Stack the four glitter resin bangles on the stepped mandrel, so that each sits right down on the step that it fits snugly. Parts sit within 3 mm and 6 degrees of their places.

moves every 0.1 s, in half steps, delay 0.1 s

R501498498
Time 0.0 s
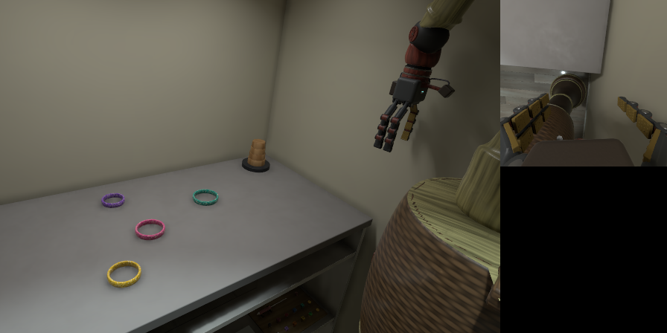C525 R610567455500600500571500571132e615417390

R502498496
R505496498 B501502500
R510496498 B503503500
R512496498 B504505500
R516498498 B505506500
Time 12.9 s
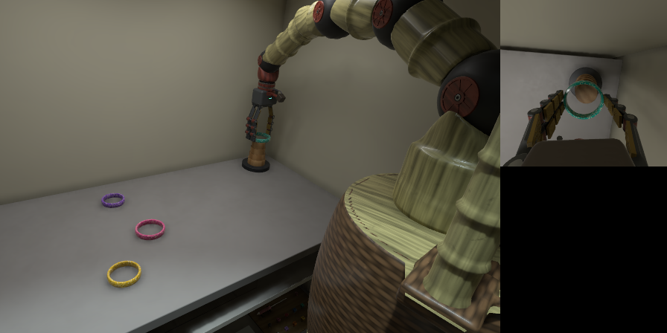C525 R525604552500600500572500570084e556491460

R501526507
R501538503
R501546498
R500552496
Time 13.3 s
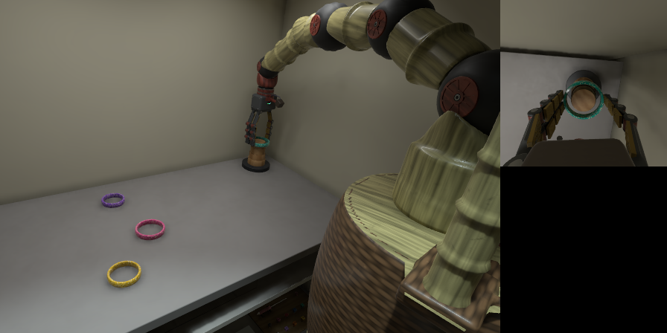C525 R525611554500600500572500570084e556498462

R501554494
R501554494
R500550496
R500546496
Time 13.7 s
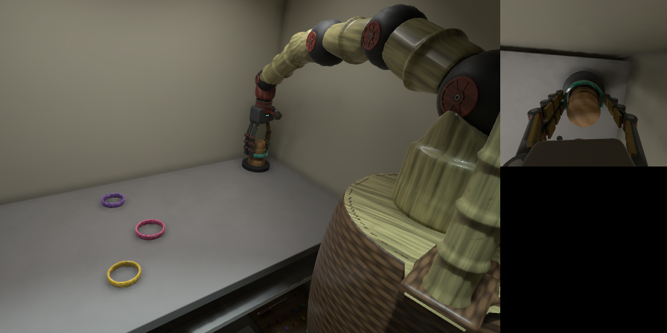C525 R525622554500600500572500570084e556508463

R502534496
R502526494
R502516494
R501508494
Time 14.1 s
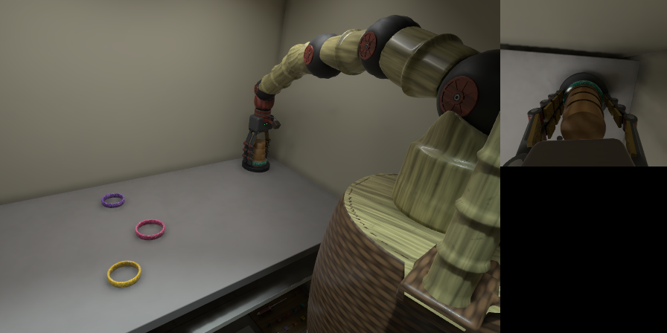C525 R525630554500600500572500570084e556515463

hold
R501500494
hold
hold
R501500494500500500510
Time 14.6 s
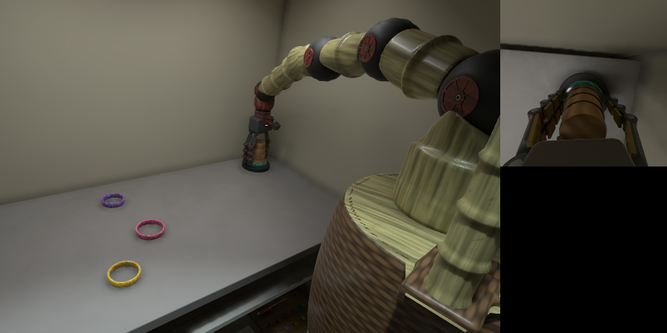C525 R525631554500600500572500570084e556517463

R501500494500500500505
hold
hold
hold
hold
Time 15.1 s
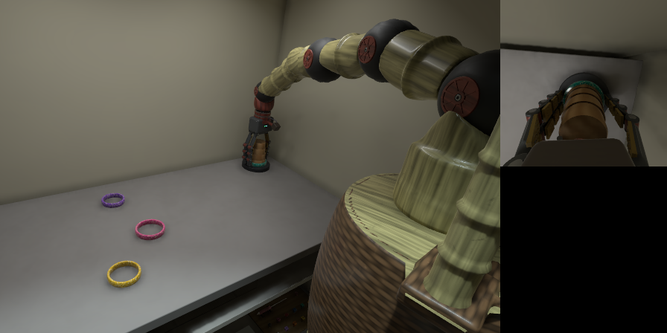C525 R525632554500600500572500570089e556518463

R501484494502500501510
R502466494
R502438494
R502414494
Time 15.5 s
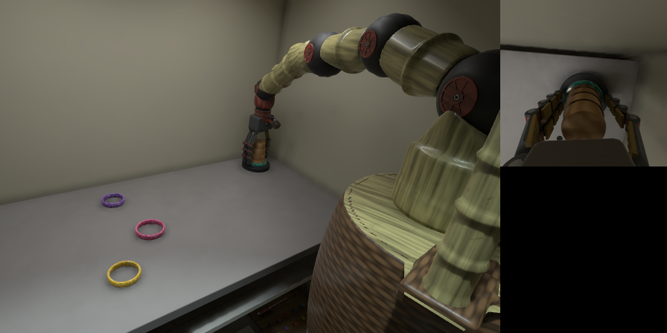C525 R525628554500600500572500570089e556514463

R495396487
R488394473
R474410450
R459434428
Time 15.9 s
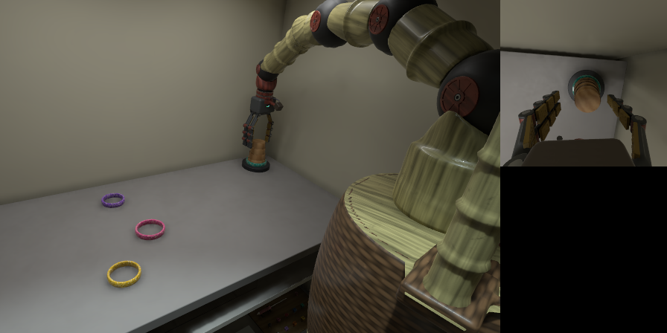C525 R523609551499600501572500570099e556496461

R448464408
R443486400
R442500397
R442506397
